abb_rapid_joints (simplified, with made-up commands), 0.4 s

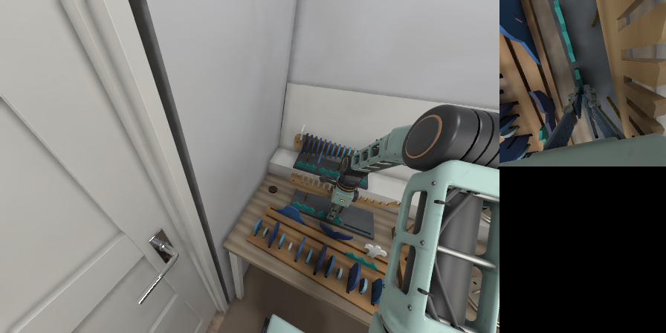R joints -1 43 6 97 -7 40 -78, 555 53 49, 2 0 -100, 100 -1 2, 7. Torso joints 352. Base. Camera -4 173 698, 69 34 -64, 44 -90 0
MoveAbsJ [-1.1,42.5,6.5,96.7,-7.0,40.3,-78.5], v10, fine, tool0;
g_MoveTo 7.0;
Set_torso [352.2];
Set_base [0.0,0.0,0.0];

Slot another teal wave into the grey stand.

MoveAbsJ [-1.1,42.5,6.5,96.7,-7.0,40.5,-78.4], v10, fine, tool0;
g_MoveTo 19.2;
Set_base [-0.1,0.0,0.0];
